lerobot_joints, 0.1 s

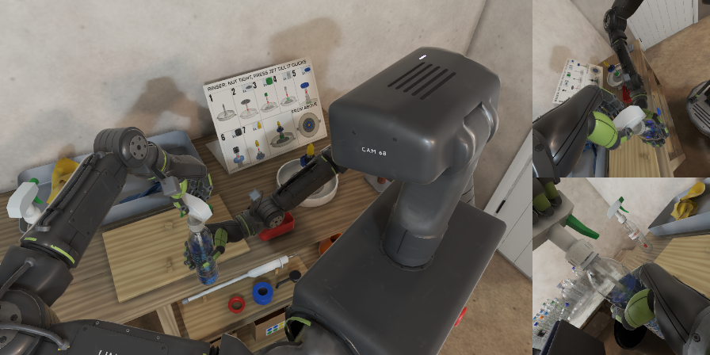R joints 67 35 -108 98 62 20 88, 418 71 944, -34 93 -14, 94 34 -2, 12, tips 16 28 121, 20 60 123, 4 52 124, -12 60 121, -27 85 109. L joints 101 37 -86 100 118 -66 -32, 431 40 1109, 1 1 -100, 6 100 1, 22, tips 16 -26 124, 21 -65 125, 4 -62 125, -12 -59 122, -28 -61 109. Torso joints 452. Base. Camera -39 350 1694, 48 -55 -68, -75 -67 1
{"right_j1.pos": 66.7, "right_j2.pos": 35.5, "right_j3.pos": -107.5, "right_j4.pos": 98.1, "right_j5.pos": 62.1, "right_j6.pos": 19.5, "right_j7.pos": 87.7, "right_grip.pos": 13, "right_thumb_x.pos": 16.1, "right_thumb_y.pos": 28.4, "right_thumb_z.pos": 121.3, "right_index_x.pos": 20.1, "right_index_y.pos": 60.1, "right_index_z.pos": 123.3, "right_middle_x.pos": 4.1, "right_middle_y.pos": 51.7, "right_middle_z.pos": 124.4, "right_ring_x.pos": -11.8, "right_ring_y.pos": 60.0, "right_ring_z.pos": 120.7, "right_little_x.pos": -27.5, "right_little_y.pos": 84.7, "right_little_z.pos": 109.5, "left_j1.pos": 100.6, "left_j2.pos": 36.7, "left_j3.pos": -86.2, "left_j4.pos": 99.9, "left_j5.pos": 117.7, "left_j6.pos": -66.3, "left_j7.pos": -31.7, "left_grip.pos": 23, "left_thumb_x.pos": 15.9, "left_thumb_y.pos": -26.4, "left_thumb_z.pos": 124.2, "left_index_x.pos": 21.0, "left_index_y.pos": -64.9, "left_index_z.pos": 124.7, "left_middle_x.pos": 4.1, "left_middle_y.pos": -62.0, "left_middle_z.pos": 125.5, "left_ring_x.pos": -12.1, "left_ring_y.pos": -59.0, "left_ring_z.pos": 122.1, "left_little_x.pos": -27.9, "left_little_y.pos": -61.0, "left_little_z.pos": 109.0, "t1.pos": 451.6, "forward.pos": 0.0, "left.pos": 0.0, "turn_left.pos": 0.0}

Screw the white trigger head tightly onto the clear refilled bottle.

{"right_j1.pos": 66.8, "right_j2.pos": 35.6, "right_j3.pos": -107.4, "right_j4.pos": 98.4, "right_j5.pos": 62.0, "right_j6.pos": 19.3, "right_j7.pos": 87.3, "right_grip.pos": 0, "right_thumb_x.pos": 18.7, "right_thumb_y.pos": 54.5, "right_thumb_z.pos": 113.1, "right_index_x.pos": 19.9, "right_index_y.pos": 45.5, "right_index_z.pos": 118.8, "right_middle_x.pos": 4.4, "right_middle_y.pos": 44.5, "right_middle_z.pos": 120.6, "right_ring_x.pos": -11.7, "right_ring_y.pos": 58.6, "right_ring_z.pos": 120.3, "right_little_x.pos": -27.5, "right_little_y.pos": 84.8, "right_little_z.pos": 109.4, "left_j1.pos": 96.7, "left_j2.pos": 31.6, "left_j3.pos": -82.1, "left_j4.pos": 90.7, "left_j5.pos": 124.6, "left_j6.pos": -78.3, "left_j7.pos": -52.5, "left_grip.pos": 8, "left_thumb_x.pos": 14.4, "left_thumb_y.pos": -58.4, "left_thumb_z.pos": 112.0, "left_index_x.pos": 20.2, "left_index_y.pos": -47.7, "left_index_z.pos": 119.0, "left_middle_x.pos": 4.5, "left_middle_y.pos": -51.8, "left_middle_z.pos": 121.2, "left_ring_x.pos": -11.8, "left_ring_y.pos": -54.6, "left_ring_z.pos": 120.0, "left_little_x.pos": -28.0, "left_little_y.pos": -61.0, "left_little_z.pos": 109.0, "t1.pos": 451.7, "forward.pos": 0.1, "left.pos": 0.0, "turn_left.pos": 0.0}
